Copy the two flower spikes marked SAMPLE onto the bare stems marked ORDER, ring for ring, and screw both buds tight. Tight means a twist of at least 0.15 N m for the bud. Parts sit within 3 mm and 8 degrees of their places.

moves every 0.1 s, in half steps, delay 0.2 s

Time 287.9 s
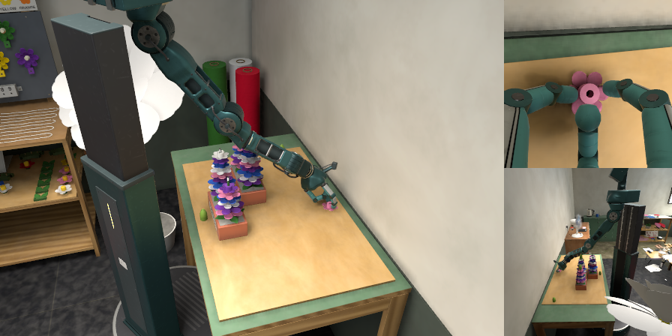C534 R567744550549585480464499407032t500478645i525515653m519489599e480654548

hold
Ri496498501
Ri496498501
Ri496498501
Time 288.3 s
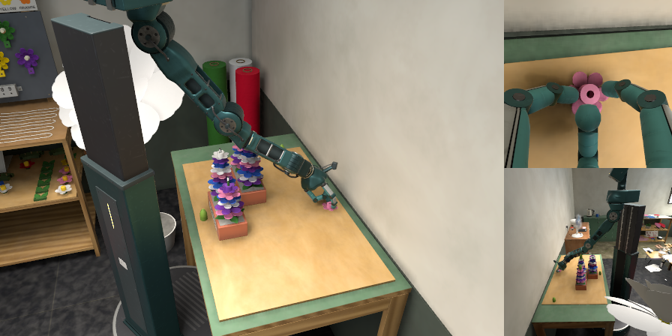C534 R567744550549585480464499407029t500479645i523513654m519489599e480654548

Ri496498501
Ri496498501
Ri495497500
Rt500501499i494497499
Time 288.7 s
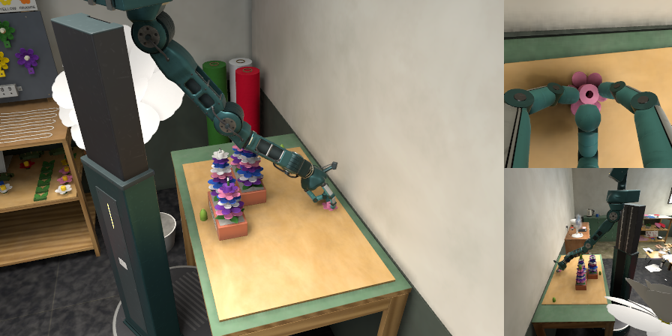C534 R567744550549585480464499407026t500480645i519511655m519489599e480654548

Rt500501498i493496498
Ri493496498
hold
R502496502t500502498
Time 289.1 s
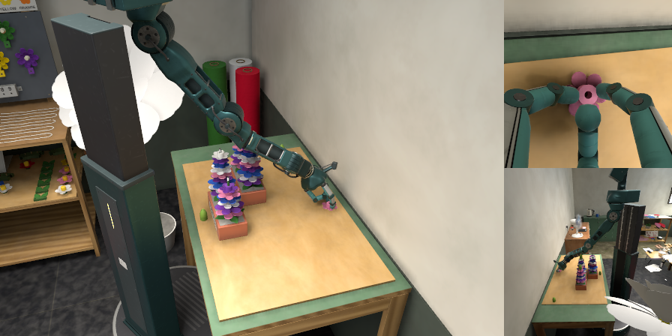C534 R567744550549585480464499407024t500479644i517510656m519489599e480654548

R505478505502496498500t500503498
R509454508504488499500t500505497
R507424506504472499500
R500400502504460501500
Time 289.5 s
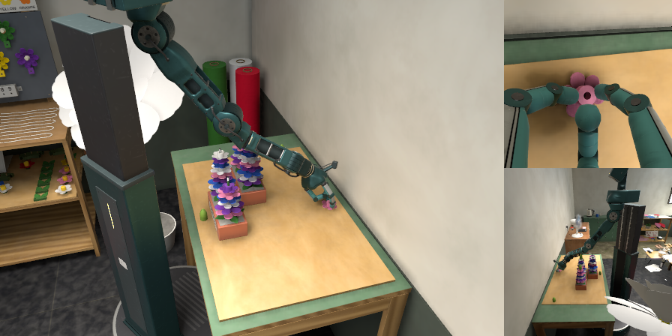C534 R567742550549585481464500407023t500479643i515509656m519489599e478655548

R487392495502452500500
R477398493500452498500
R475422495500462498500
R478446497500474500500
